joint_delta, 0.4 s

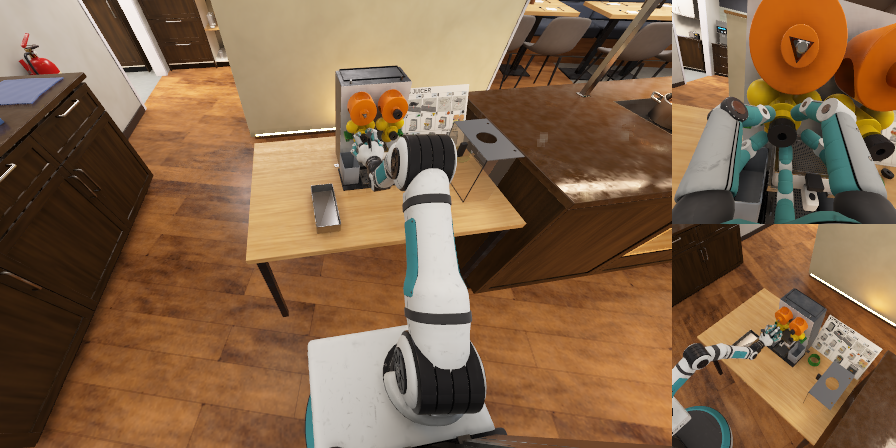R joints 7 54 88 -10 -52 139, 897 -74 235, 100 1 0, 1 -73 -68, 43, tips 0 -30 146, 28 -11 146, 19 22 145, -15 25 145, -27 -8 145. Torso joints 603. Base. Head -9 52. Camera 18 175 823, 61 -9 -78, -15 -99 0

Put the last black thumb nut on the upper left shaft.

R500500500500500501509t500496501i505501501m501505501r495503501l495498501 B500500500
